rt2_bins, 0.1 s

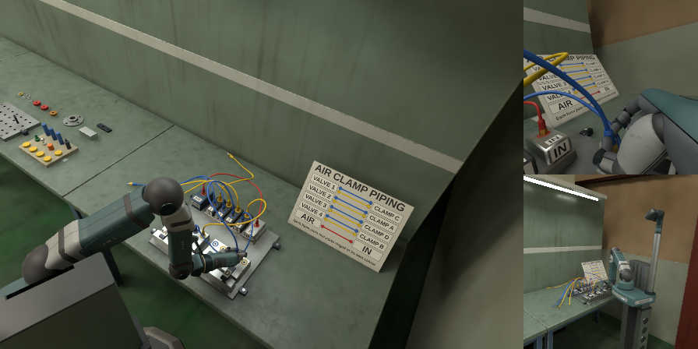R -26 -532 86, 33 -75 -57, -79 -55 27, 0, tips 21 36 106, 18 57 108, 7 45 62. Base. Camera -568 -117 1156, 54 -48 -70, -59 -80 9

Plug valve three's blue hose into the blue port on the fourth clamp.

0 128 128 126 133 120 125 255 128 128 128 128 128 128 128 128 128 128 128 128
